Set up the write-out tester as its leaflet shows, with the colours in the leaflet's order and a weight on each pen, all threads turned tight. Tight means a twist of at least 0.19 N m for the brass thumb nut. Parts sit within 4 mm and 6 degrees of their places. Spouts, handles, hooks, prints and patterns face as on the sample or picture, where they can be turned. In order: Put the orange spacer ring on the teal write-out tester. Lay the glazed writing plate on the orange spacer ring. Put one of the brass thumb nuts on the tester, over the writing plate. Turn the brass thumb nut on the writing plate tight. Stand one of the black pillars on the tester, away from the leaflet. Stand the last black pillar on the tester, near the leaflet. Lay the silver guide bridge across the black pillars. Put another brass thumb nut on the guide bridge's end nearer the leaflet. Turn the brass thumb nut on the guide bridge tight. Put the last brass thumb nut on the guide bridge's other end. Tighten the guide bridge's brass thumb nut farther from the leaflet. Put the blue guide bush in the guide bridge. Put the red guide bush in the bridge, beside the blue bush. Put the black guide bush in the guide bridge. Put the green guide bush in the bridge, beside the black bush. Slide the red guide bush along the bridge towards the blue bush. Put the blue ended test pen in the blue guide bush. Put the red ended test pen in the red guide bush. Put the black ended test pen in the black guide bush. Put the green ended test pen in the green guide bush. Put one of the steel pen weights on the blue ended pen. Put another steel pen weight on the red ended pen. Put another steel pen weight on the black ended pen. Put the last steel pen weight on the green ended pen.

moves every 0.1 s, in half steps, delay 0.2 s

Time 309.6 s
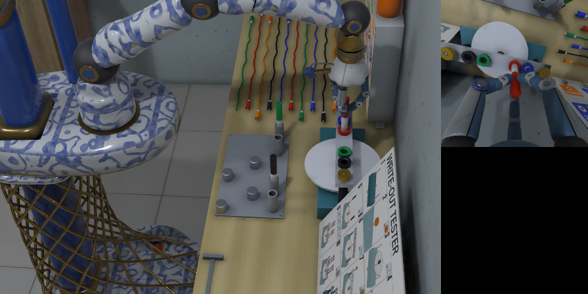C543 R561780573499600501542499591010t500489646i512507646m489507646e482701576

R500526500
R500522500
R500516500
R500510500
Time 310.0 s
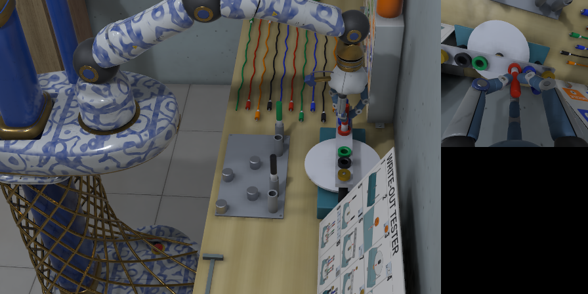C543 R561786573499600501542499591010t500489646i512507646m489507646e483703576

hold
hold
hold
Rt500512493i482491489m517491490
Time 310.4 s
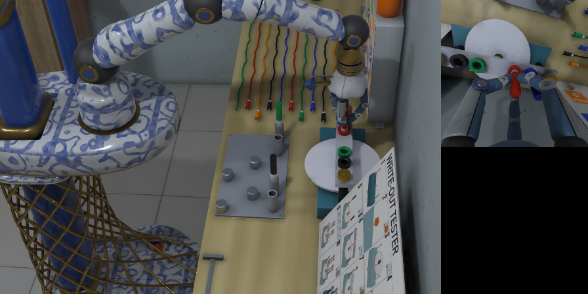C543 R561788573500600501542499591010t500489646i512507646m489507646e483703576

Rt500504498i493497497m506497497
Rt500499500i501500500m499500500
Rt500499500i501501500m499501500
Rt500498500i501501500m499501500
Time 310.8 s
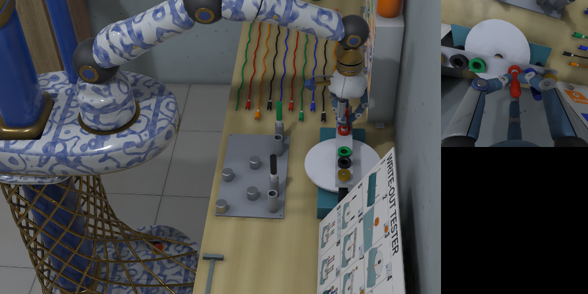C543 R561788573500600501542499591013t500487646i513508647m487507647e483703576

Rt500498500i501501500m499501500
Rt500494500i504503500m496503500
Rt500493500i506503500m494504500
Ri504502500m496502500
Rt500497500
Rm499500500
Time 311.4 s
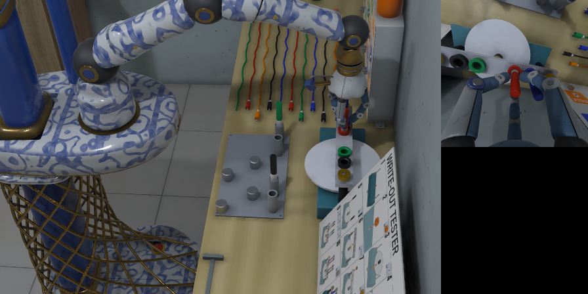C543 R561788573499600501542499591025t500480646i518511647m482511647e483703576

hold
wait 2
R500484500
R500468498t500499500i501500500m499501500
R500454498
